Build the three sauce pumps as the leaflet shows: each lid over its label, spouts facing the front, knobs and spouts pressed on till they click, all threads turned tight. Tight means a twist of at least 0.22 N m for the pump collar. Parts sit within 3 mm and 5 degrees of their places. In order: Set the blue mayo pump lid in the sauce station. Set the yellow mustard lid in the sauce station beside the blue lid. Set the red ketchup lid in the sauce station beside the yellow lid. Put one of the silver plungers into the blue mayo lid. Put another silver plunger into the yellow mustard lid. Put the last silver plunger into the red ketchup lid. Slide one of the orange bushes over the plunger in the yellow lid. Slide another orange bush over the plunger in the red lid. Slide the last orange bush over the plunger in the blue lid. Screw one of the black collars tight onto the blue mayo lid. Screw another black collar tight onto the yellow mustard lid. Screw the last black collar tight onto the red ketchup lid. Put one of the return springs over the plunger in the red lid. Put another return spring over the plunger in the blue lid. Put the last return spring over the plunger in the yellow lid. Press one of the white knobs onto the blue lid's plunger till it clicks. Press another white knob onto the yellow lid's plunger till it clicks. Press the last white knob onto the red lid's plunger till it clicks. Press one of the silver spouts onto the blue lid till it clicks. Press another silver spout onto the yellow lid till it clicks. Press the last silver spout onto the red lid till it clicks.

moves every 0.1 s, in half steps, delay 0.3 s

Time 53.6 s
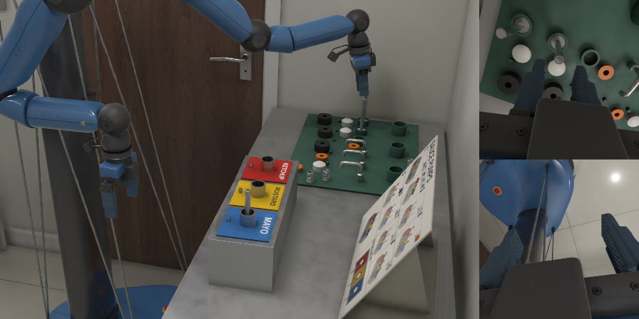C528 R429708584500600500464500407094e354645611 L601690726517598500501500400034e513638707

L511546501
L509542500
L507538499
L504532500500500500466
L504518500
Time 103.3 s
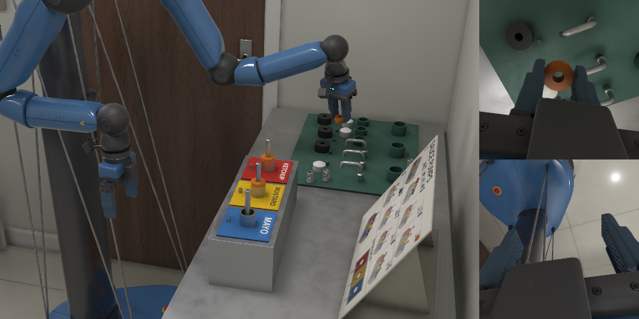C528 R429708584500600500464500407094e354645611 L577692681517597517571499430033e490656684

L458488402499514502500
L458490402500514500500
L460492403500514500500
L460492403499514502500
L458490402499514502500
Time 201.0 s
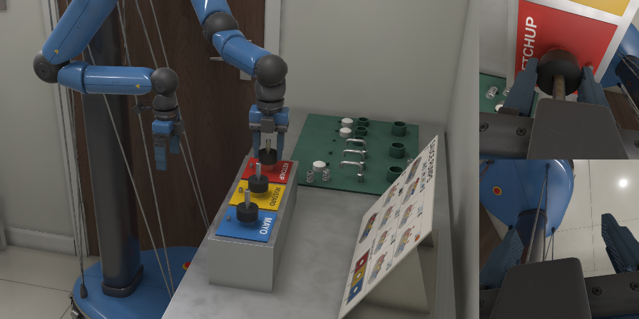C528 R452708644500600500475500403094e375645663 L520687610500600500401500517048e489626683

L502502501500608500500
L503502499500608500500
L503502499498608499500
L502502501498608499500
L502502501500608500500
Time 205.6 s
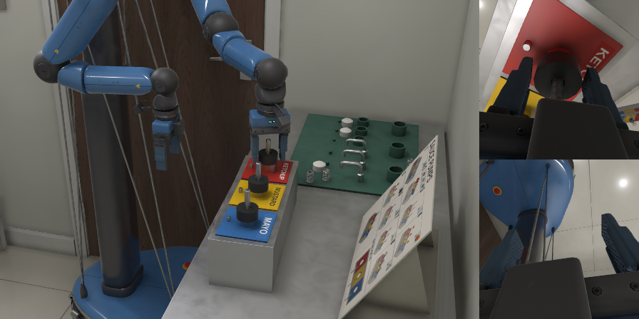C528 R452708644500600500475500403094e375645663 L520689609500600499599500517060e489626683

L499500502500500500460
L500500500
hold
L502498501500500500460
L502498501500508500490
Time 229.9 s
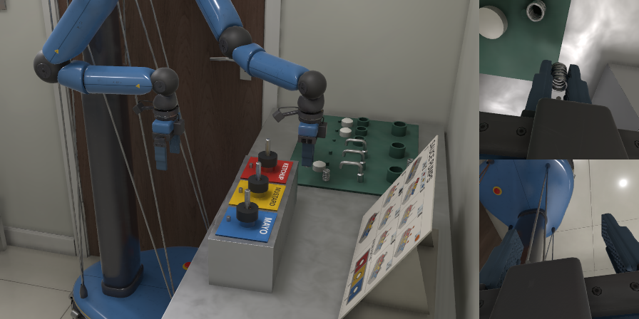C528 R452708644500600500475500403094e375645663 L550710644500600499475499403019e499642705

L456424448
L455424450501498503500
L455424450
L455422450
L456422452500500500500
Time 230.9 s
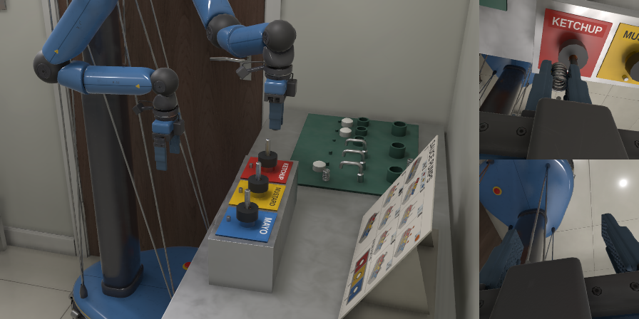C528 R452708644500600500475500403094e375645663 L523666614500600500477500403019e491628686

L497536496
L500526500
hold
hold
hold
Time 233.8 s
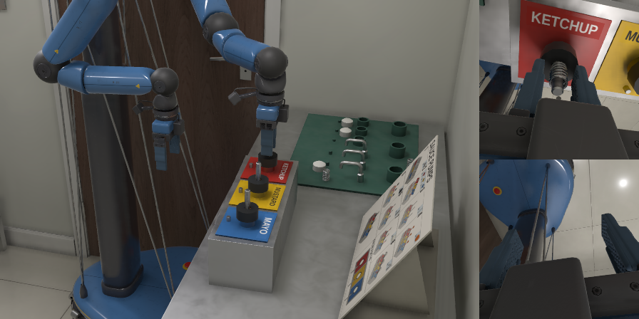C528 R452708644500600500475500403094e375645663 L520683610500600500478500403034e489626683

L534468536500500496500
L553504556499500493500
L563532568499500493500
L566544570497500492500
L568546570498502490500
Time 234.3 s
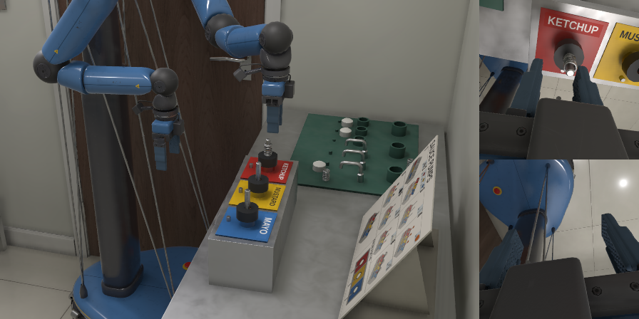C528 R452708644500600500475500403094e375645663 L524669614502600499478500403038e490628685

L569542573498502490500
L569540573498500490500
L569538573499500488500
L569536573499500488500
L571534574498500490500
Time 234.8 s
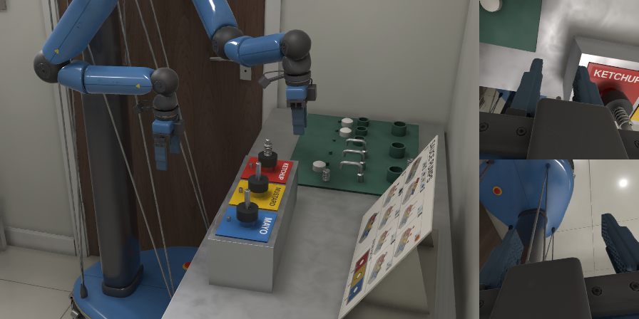C528 R452708644500600500475500403094e375645663 L544680635510599497477499403038e494641700

L571536574498502490500
L569536573498502490500
L569536573498500490500
L569536573499500488500
L569536573498500490500
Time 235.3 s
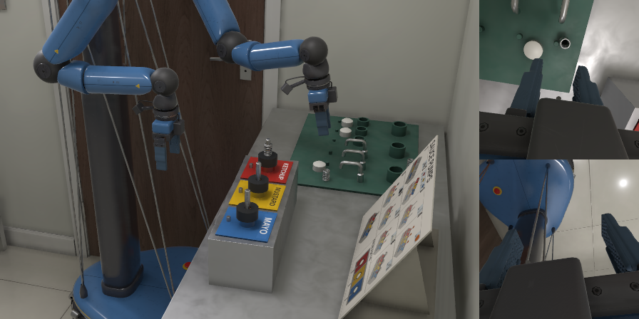C528 R452708644500600500475500403094e375645663 L564691655520598495476500403038e497649713

L564536571498500490500
L553526556
L536518540498500495500
L519508520
L504504506501500498500
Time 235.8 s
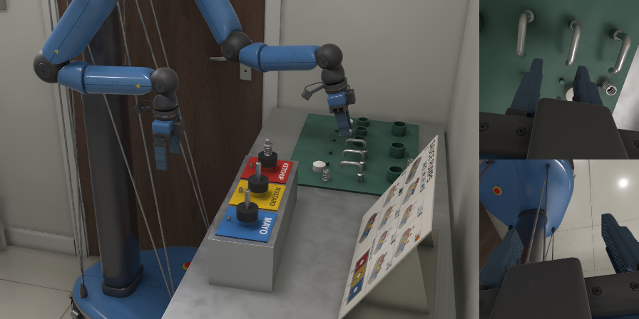C528 R452708644500600500475500403094e375645663 L582701675528596493476500403038e500652724

hold
hold
hold
B505495500
B513486500
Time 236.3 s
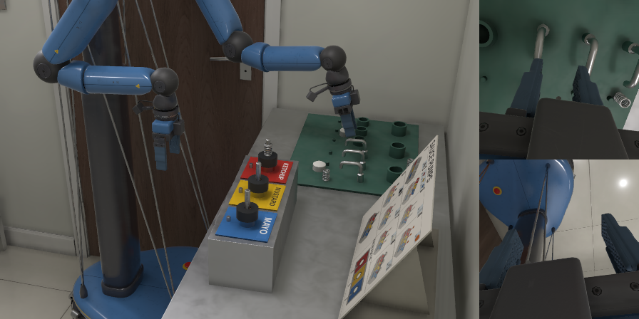C528 R452708644500600500475500403094e375645663 L586702679530595492476500403038e501652726

B521476500
L505504489 B527469500
B532463500
B534461499
B533463499
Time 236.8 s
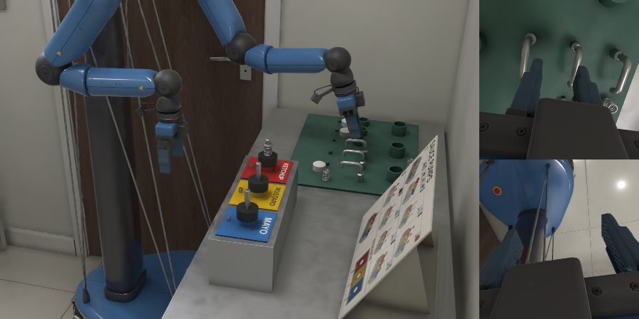C528 R455708639500600499475499403094e378645656 L588702674530595492476499403038e504652720

B529468500
B522474500
B515483500
B507493500
hold
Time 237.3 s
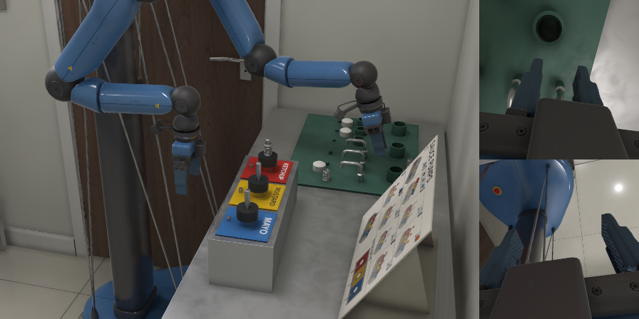C528 R469709611500600500474500403094e390645632 L602703646530595493476500403038e517652696

hold
hold
hold
hold
L522508519501500498500
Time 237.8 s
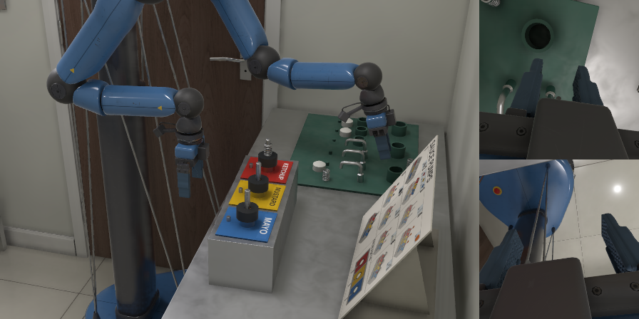C528 R470708609500600500474500403094e393645627 L604702643530595492476500403038e519652690

L542514547500500496500
L557518565497500492500
L566520576496502489500
L564516575496502489500
L557512565498500490500
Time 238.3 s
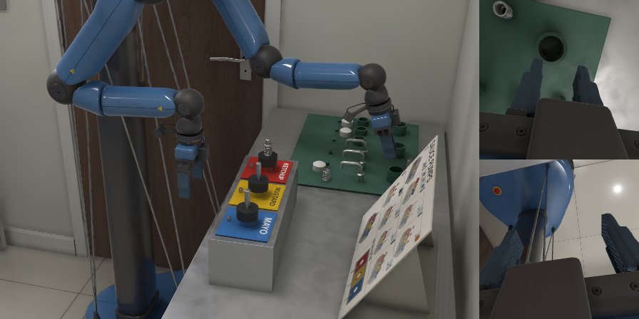C528 R470708608500600500474500403094e393645627 L610705649532594492475501403038e521652692

L543520540
L527528517
L513520504501500498500
hold
hold
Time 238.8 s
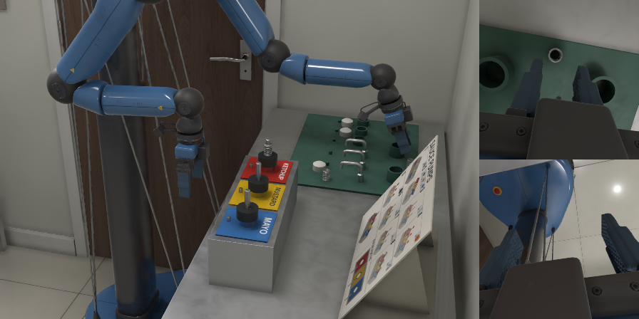C528 R470708608500600500474500403094e393645627 L624709665538592490475500403038e527650699

hold
hold
hold
L508522497498500499500
L516544499
L519548498
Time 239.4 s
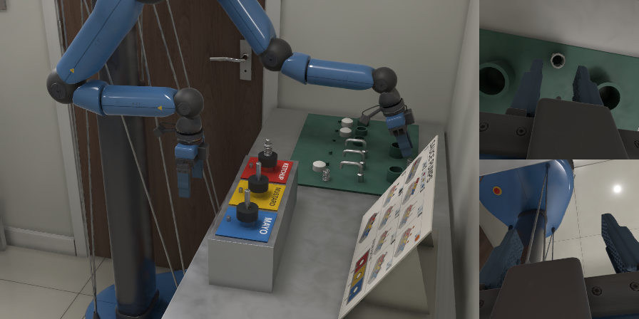C528 R470708608500600500474500403094e393645627 L626712666539591490475501403038e528649699

L517538497500502500462
L510522498
L504508497
hold
L500498500
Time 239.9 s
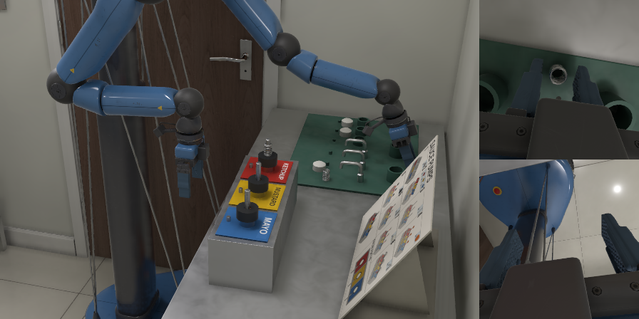C528 R470708608500600500474500403094e393645627 L629721665539591490475500403038e535644697

hold
hold
hold
hold
L498484499
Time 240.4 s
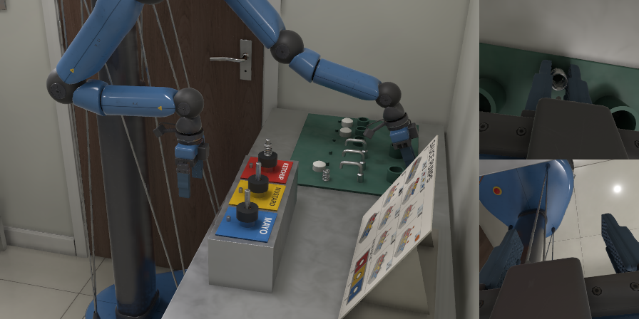C528 R470708608500600500474500403094e393645627 L630723665539591489474500403019e536642697

L496468498
L490452489500502500500
L477444474500508500500
L461448452500514500500
L445460434500520500500
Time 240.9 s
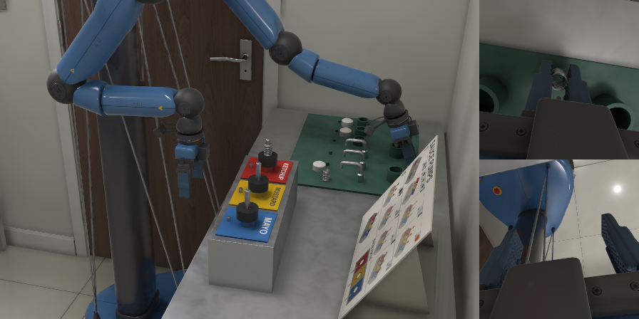C528 R470708608500600500474500403094e393645627 L630719665539591489474500403019e534644697

L436470421500524500500
L433476417499526502500
L434476420499526502500
L435472422500526500500
L435470422500526500500
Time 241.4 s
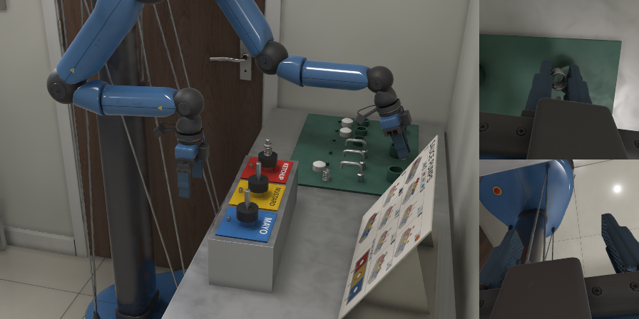C528 R470708608500600500474500403094e393645627 L618707650538591484460500408019e524651695

L435468422499526502500
L435466422499528502500
L437466423500528500500
L437466423500526500500
L435466422500526500500
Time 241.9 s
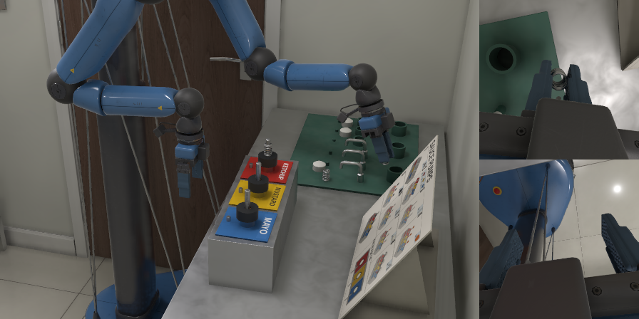C528 R470708608500600500474500403094e393645627 L600699629532591475439500421019e516653690

L435466422500526500500
L435468422499526502500
L434468424499526502500
L436468425500524500500
L436468425500524500500
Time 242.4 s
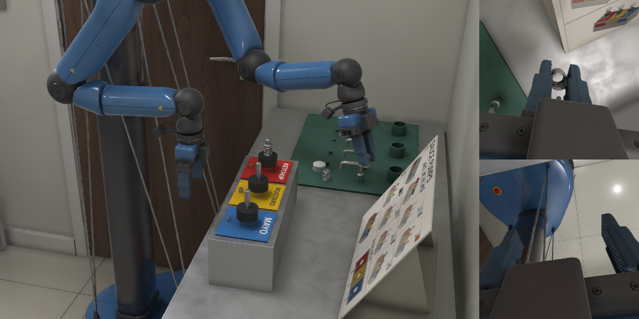C528 R470708608500600500474500403094e393645627 L582690607525591468421501439019e512652682

L439468429498522499500
L450474443499518502500
L465482461499514502500
L483490481
hold
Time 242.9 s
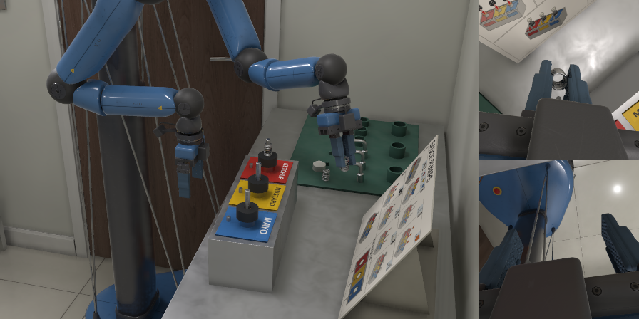C528 R470708608500600500474500403094e393645627 L564681586517591463409500459019e510648672

hold
hold
L500500500 B499500500
B494497500
B485492500
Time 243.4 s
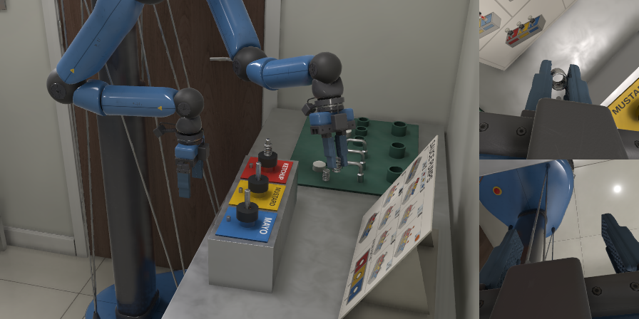C528 R470708608500600500474500403094e393645627 L560679581514591462406500465019e509646668

B475486500
B468482501
B464479501
L492496498501500498500 B463478500
B466480500
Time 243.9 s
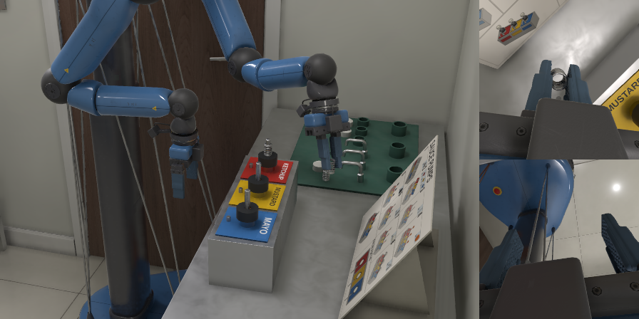C528 R465708607499600500474499403094e386645625 L554679580513591461406499465019e503646667

B472484501
B480489501
B490495500
hold
hold
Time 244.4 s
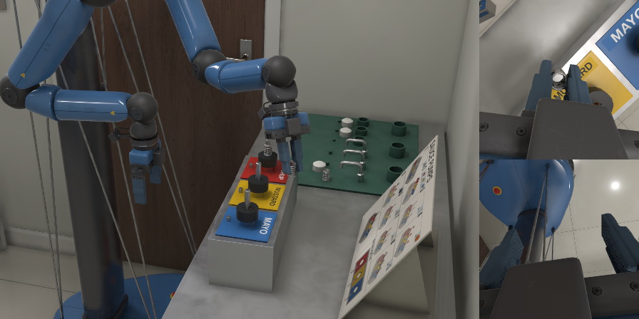C528 R443708601500600500475500403094e365645620 L533678574515591462407500465019e482646661

hold
hold
hold
hold
hold
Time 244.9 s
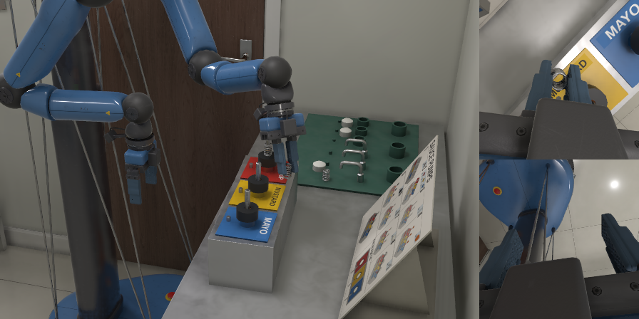C528 R441708600500600500475500403094e363645619 L530679574514591462407500464019e479646661

hold
hold
L486490482500506500500
L469478463500512500500
L454466447500516500500
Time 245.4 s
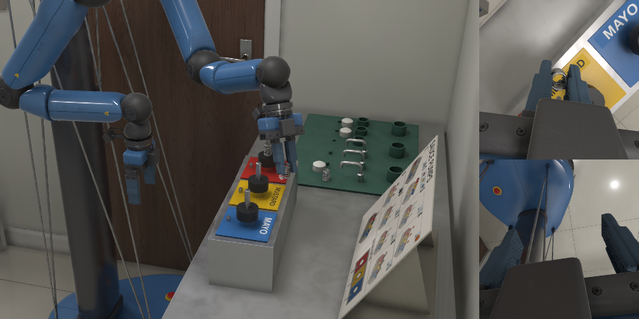C528 R440708600500600500475500403094e362645619 L529678573515591462407500464019e479646660

L445460438500520500500
L443458435500524500500
L443460435500526500500
L449458440500522500500
L458458449500518500500
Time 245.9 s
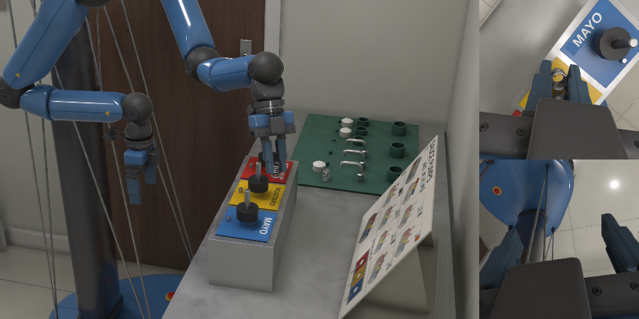C528 R440708600500600500475500403094e363645619 L522673564511591460404500474019e478641653

L467478462500512500500
L476504475499508502500
L488524488
L499532497500502500500
L501524503
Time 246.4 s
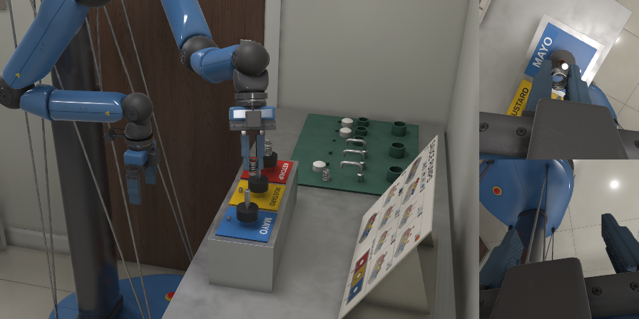C528 R440708600500600500475500403094e363645619 L508662548503591460400500494019e476630642

hold
hold
hold
hold
hold
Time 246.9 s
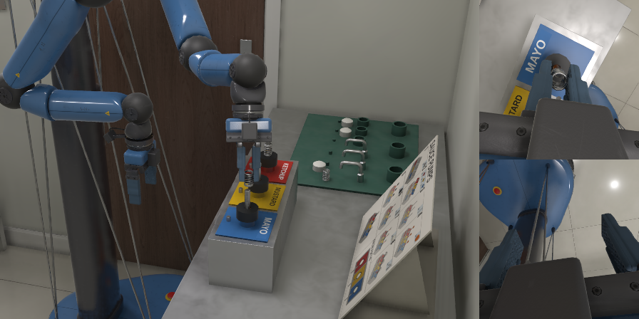C528 R440708600500600500475500403094e363645619 L506668546501591460400500497019e475630642

L499502497
L497506496498498499500
L498512499
L497522501
L500534500
L500542500
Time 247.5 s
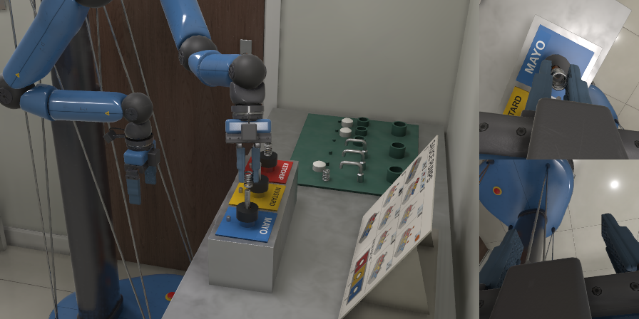C528 R440708600500600500475500403094e363645619 L506669546502591459400500496019e475630642

L500546500
L500544500
L500526500
hold
L499500502
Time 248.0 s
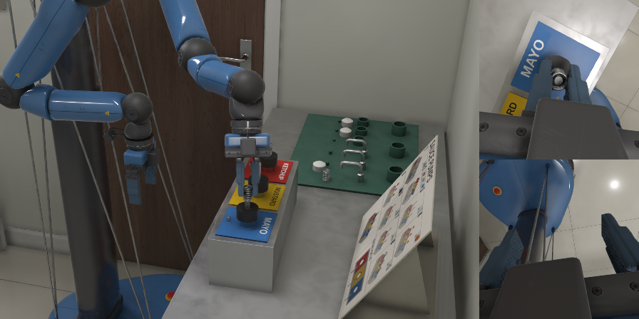C528 R440708600500600500475500403094e363645619 L506678546502591459400500496019e474632643

hold
L500500500500500500515
hold
L500498500
hold
L500494500
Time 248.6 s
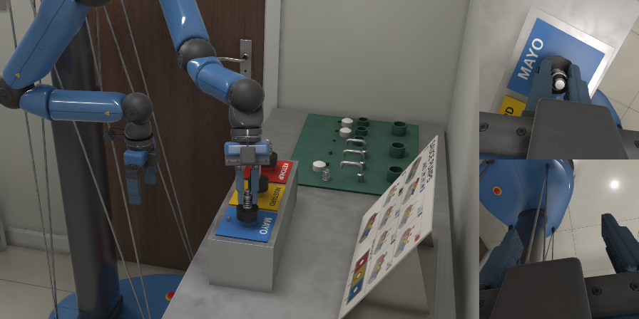C528 R440708600500600500475500403094e363645619 L506682546502591459400500496019e474633644

L500472500
L500446500500500500504
L501426503
L506422510502498501500
L523444531502492501500
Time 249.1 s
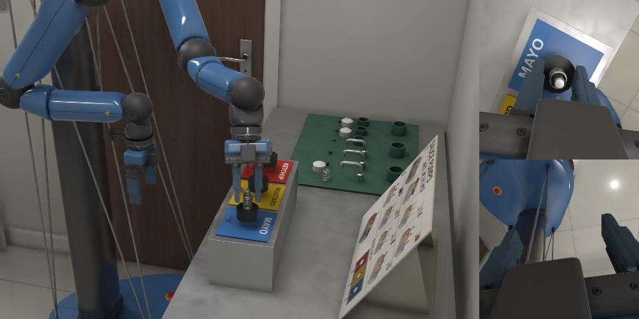C528 R440708600500600500475500403094e363645619 L506679546502591459400500496034e474632643

L538476556504484500500
L549506573504480500500
L554524581504478502500
L556536587505476503500
L554538586506474501500
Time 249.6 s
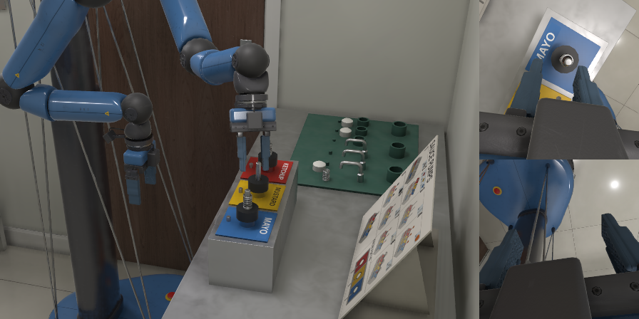C528 R440708600500600500475500403094e363645619 L510664552505592461401500489038e476633645

L552536585506476501500
L551534584505476503500
L549536588505474503500
L548536590505474503500
L546536589505474503500
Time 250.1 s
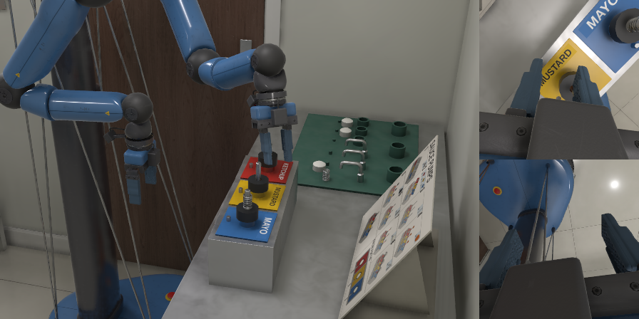C528 R440708600500600500475500403094e363645619 L525672575512593466405500467038e479645659

L546536589505474503500
L543536590505474503500
L542536589505474503500
L542538589505474503500
L542538589505476503500
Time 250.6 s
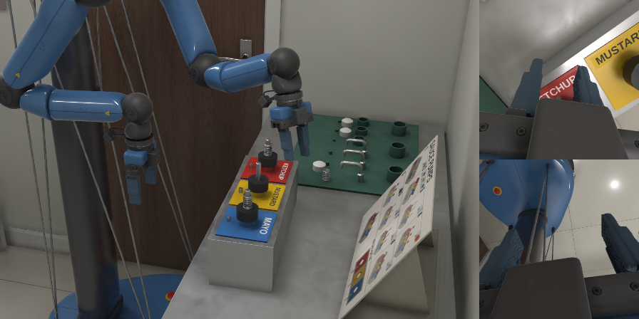C528 R440708600500600500475500403094e363645619 L537681597516595473415499447038e479652672

L541538591505476504500
L541536591503476504500
L539538590503476504500
L538540587504478502500
L536550582504480502500
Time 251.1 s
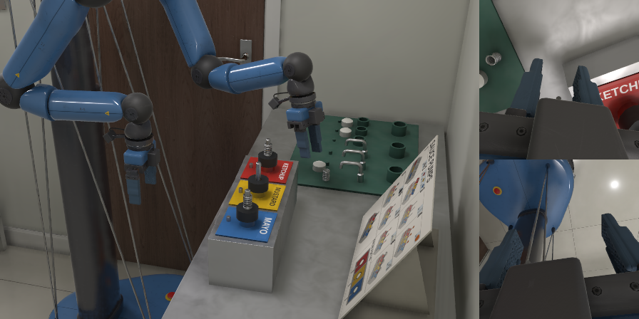C528 R440708600500600500475500403094e363645619 L550693625518597482432500427038e479657683

L533558569503482504500
L527556542503488504500
L516546517502494501500
L506524505
hold
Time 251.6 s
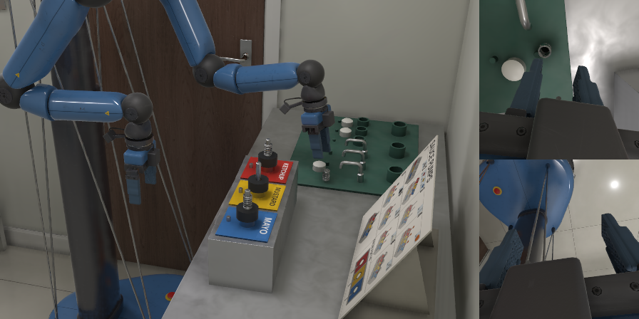C528 R440708600500600500475500403094e363645619 L561706647518598488448499414038e480659692

hold
hold
L500500500
hold
L504512497
